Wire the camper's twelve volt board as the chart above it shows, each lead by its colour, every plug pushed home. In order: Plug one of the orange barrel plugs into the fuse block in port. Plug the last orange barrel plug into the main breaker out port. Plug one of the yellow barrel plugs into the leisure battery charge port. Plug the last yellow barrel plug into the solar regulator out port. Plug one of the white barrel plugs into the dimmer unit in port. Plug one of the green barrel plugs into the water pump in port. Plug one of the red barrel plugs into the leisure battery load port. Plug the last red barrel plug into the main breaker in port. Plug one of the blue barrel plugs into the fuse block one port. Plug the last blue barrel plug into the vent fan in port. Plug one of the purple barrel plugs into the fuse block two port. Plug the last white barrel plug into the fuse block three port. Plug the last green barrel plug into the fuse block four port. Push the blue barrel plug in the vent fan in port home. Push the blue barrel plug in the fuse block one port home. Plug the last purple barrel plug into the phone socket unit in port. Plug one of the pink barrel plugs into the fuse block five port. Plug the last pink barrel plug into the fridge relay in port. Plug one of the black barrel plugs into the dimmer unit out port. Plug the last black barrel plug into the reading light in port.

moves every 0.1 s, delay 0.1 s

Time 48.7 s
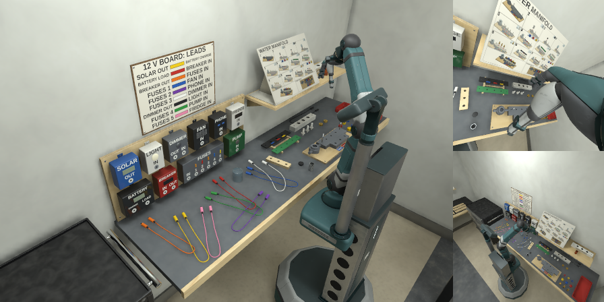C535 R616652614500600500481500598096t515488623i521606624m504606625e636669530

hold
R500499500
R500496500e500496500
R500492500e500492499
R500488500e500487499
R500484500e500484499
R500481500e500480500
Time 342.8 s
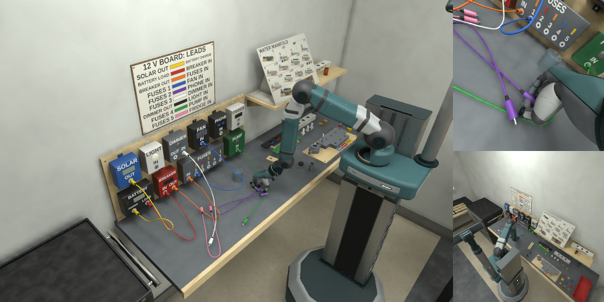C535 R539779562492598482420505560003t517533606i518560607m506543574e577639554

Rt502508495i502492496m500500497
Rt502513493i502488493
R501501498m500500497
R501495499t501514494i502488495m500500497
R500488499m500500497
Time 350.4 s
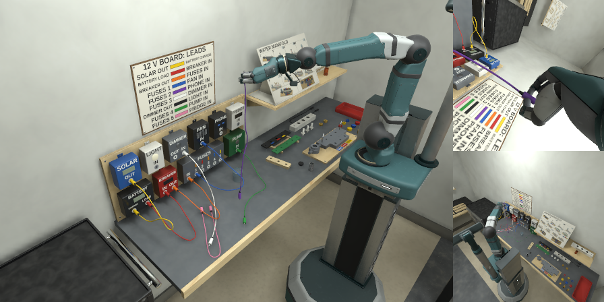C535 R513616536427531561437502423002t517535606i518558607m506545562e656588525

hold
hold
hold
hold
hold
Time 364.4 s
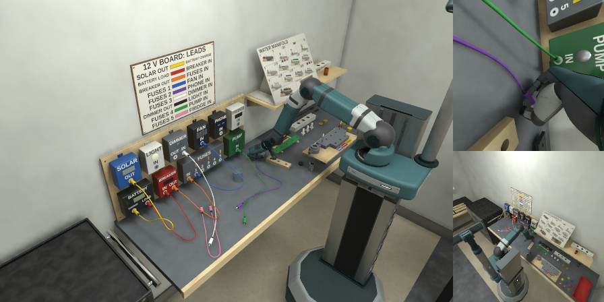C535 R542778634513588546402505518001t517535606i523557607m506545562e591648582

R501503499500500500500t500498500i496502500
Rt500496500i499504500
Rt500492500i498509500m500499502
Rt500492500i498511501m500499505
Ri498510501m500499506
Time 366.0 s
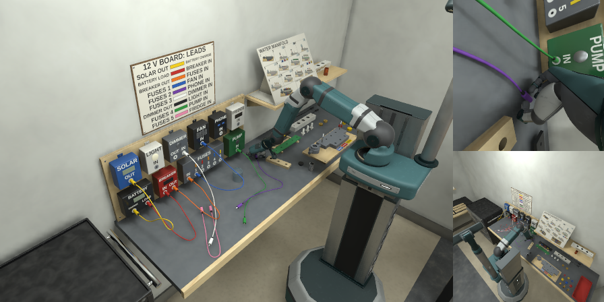C535 R542775634513588546402505518012t517529606i517567608m506544574e592645581

R506482493t500499500i500499500m500499500
R513487486t500504498i501493498m500500498
R524493475499501500500t500499500i500499500m500500501
R535496463t501505499i501495499m500500499
R543497454499500501500t500499502i499502502m500500501
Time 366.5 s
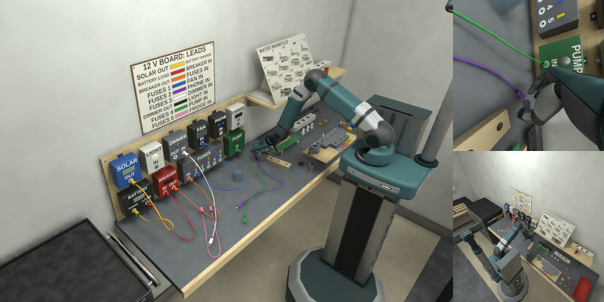C535 R552768623513589545402505518007t517530605i518562606m506544573e595634578

R546497449499500501500t500499501m500500501
R545497446498501502500
R538497442495503504500
R523497437491505507500
R503498435486507511500
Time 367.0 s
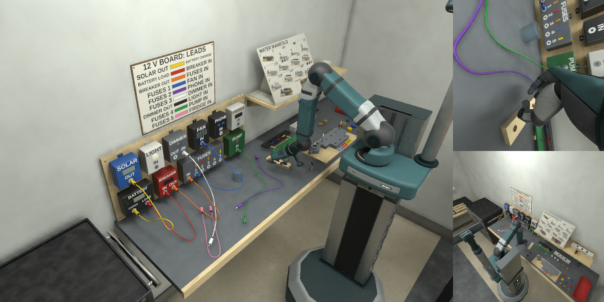C535 R571766596509591540402501521009t517530606i518564608m506543574e594628572

R480500439482509514500
R464501443478511515500
R454502446476512514500
R450501448475513513500
R449501448474514512500
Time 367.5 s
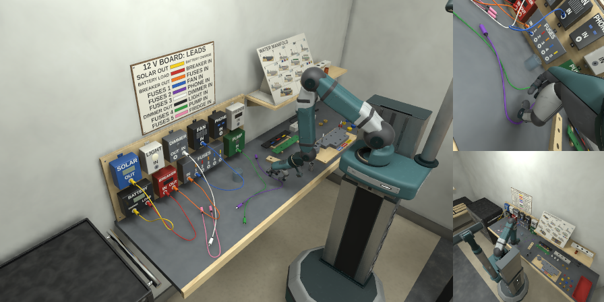C535 R556766565490599506410488541009t517530606i518564608m506543574e582629555

R449502449473515511500
R447504450472515510500
R447506456474515508500
R451511468478514506500
R458514482484511505500
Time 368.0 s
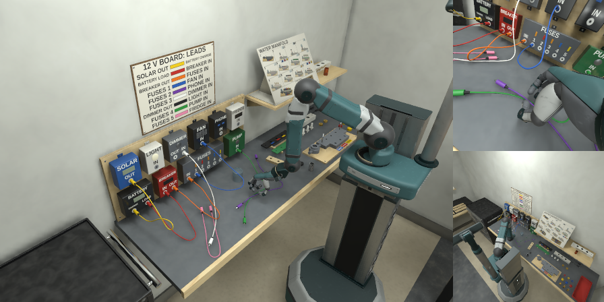C535 R529768540469589466426500567009t517530606i518564608m506543574e574636539

R471513494491507503500
R484509501496504501500
R494504503
hold
hold
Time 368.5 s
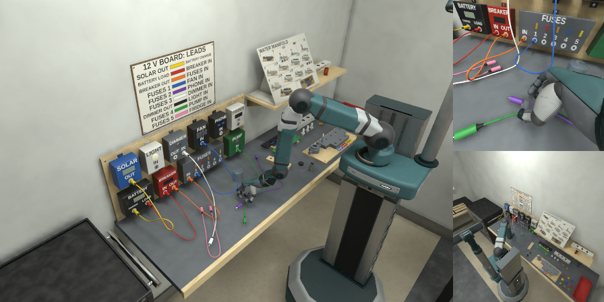C535 R518772538463583459433506574009t517530606i518564608m506544574e571642538

R500500500
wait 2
R497503496500499500500
R495506492500498500500
R494511491500498500500
R493514492500498501500
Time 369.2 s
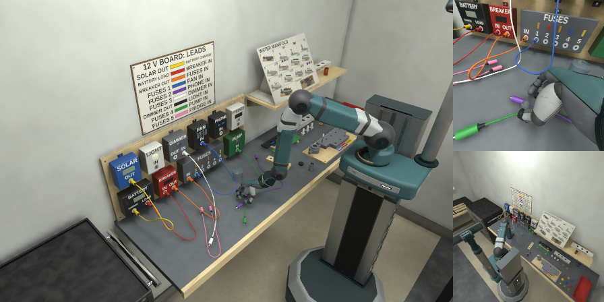C535 R516774536464583458431506572009t517530606i518564608m506543574e570644537

R496515495
R498512497
hold
Ri500502501
R501504499
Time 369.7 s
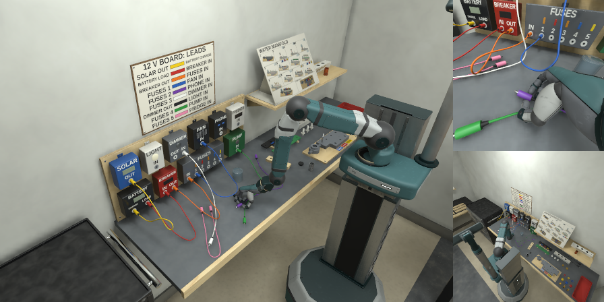C535 R515779534463583458430505571009t517529606i518563607m506543574e569649536

hold
Ri499502502
Ri499503502
hold
Rt500505501i500497502
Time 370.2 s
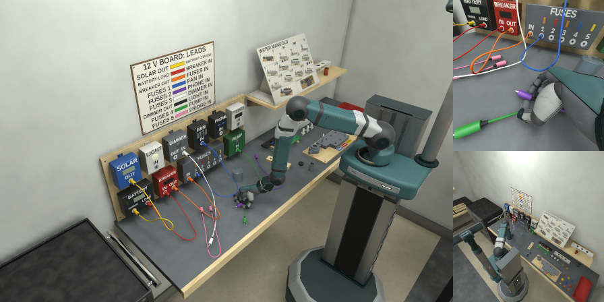C535 R515779534463583458430505571009t518529606i518563606m506543574e569649536

Rt500505500
Ri500496501
Ri500496501
Rt499502500i500496501
Rt500501499i500498500
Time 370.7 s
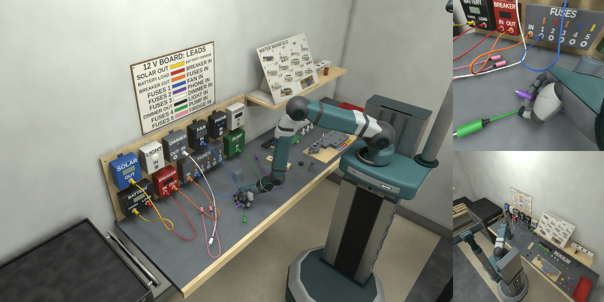C535 R515779535463583458430505571003t518533606i519560607m506543574e569649536

Rt500508496i501492496m500500497
R501504498t501514492i502487492
R501502498t501515492i502486493m500500497
R501496499m500500497
R500488499m500500497
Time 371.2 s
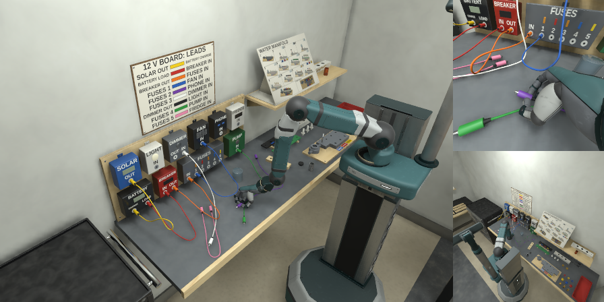C535 R515779534463583458430505571001t518535605i521558607m507544571e569648536

R499483499t502513493i498488494m500500497
R500483499t503509495i497492496m500500497
R500489500t503507497i495495498m500500497
Rm500500497
Ri499493497m500500497
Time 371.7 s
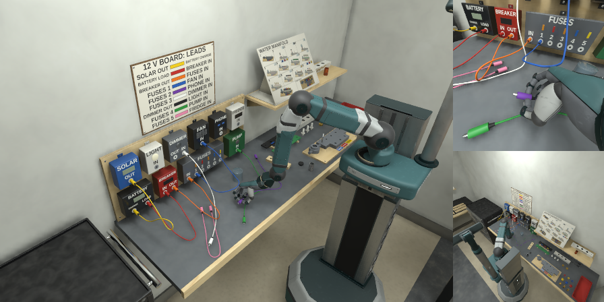C535 R515772534463583458430505571001t517534607i519557608m507544565e571642536

R500500499m500501498
hold
hold
hold
R504498504500501499500
R510495509500502499500
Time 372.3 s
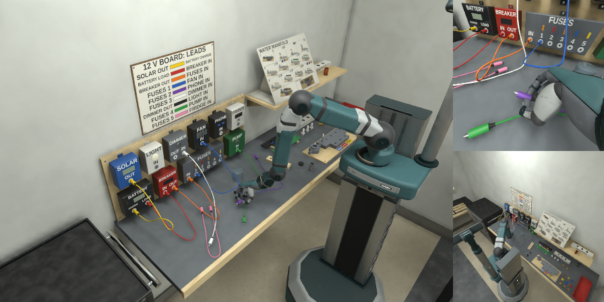C535 R515772535464583458431506572002t517534607i519557608m507545563e571642536

R518491516500504500500
R523487523500506500500
R520482530500507500500
R512479533500508500500t501510495i501491495
R498478533500507500500t502512494i502490494
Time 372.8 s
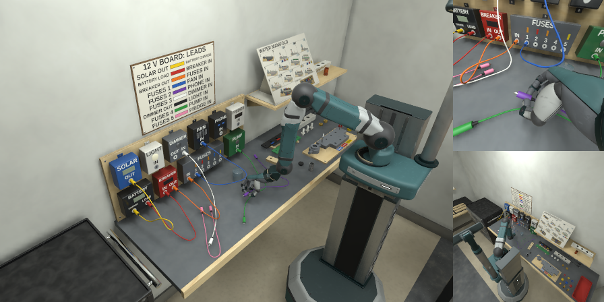C535 R524765546460583462438506578002t517534607i519557608m507545563e576633544

R486477533500506500500t502511495i502491495m500501499
R478476533500505500500t501508496i501493496
R476475532498506500500
R478476529490513500500
R480480525481522500500t502509496i501492496
